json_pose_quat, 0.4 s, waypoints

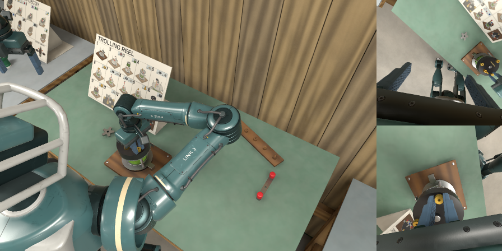R 357 -136 151, 0 0 -100, -82 57 0, 17. L 438 208 415, 0 0 -100, 0 -100 0, 110. Base. Camera -223 -403 990, 64 9 -77, 11 -99 -3
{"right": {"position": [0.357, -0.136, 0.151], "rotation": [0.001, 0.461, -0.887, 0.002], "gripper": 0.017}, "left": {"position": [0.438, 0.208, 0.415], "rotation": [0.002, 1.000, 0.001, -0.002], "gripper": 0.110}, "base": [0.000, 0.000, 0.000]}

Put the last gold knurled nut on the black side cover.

{"right": {"position": [0.357, -0.137, 0.148], "rotation": [0.002, 0.263, -0.965, 0.000], "gripper": 0.007}}
